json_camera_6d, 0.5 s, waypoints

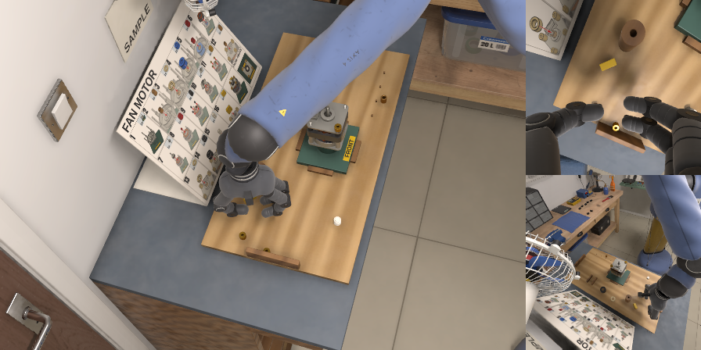R -17 76 1400, 11 48 87, 99 -15 -4, 26, tips 0 -25 159, 15 23 160, -15 23 161. Base. Camera 1330, -10 -49 -87
{"arm": {"position": [-0.017, 0.076, 1.400], "rotation": [-0.108, -0.864, 0.491, 0.988, -0.148, -0.044], "gripper": 0.026, "thumb": [0.000, -0.025, 0.159], "index": [0.015, 0.023, 0.160], "middle": [-0.015, 0.023, 0.161]}, "base": [0.000, 0.000, 0.000]}

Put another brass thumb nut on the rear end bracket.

{"arm": {"position": [-0.050, 0.125, 1.424], "rotation": [-0.009, -0.871, 0.491, 0.995, -0.057, -0.082], "gripper": 0.026, "thumb": [0.000, -0.025, 0.159], "index": [0.015, 0.023, 0.160], "middle": [-0.015, 0.024, 0.161]}, "base": [0.000, 0.000, 0.000]}
